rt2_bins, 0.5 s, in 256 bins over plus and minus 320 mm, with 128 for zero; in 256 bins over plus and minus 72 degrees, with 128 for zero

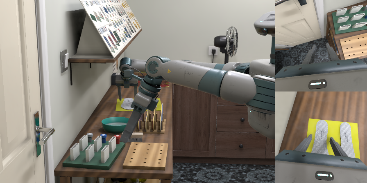R 554 -852 844, -11 -49 -87, -97 23 0, 80. L 735 275 992, 39 -15 -91, -38 -92 -1, 46. Base. Camera 931 1588 1446, -17 -96 -22, -98 18 -1

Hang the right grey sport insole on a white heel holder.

0 128 127 126 128 128 128 95 128 128 128 128 128 128 163 128 128 128
